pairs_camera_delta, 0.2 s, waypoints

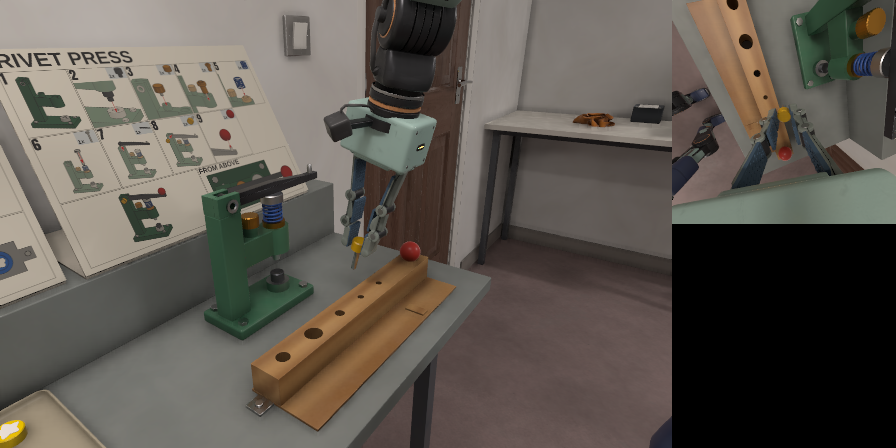R 35 17 616, -18 84 51, -77 -44 45, 21. Base. Camera 375, -1 -92 -38

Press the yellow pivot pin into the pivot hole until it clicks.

position x=-10 y=+7 z=-4 rotation rx=+5.4 ry=-2.3 rz=+5.6 grip=-11 | base forward=+0 left=+0 turn_left=+0.0
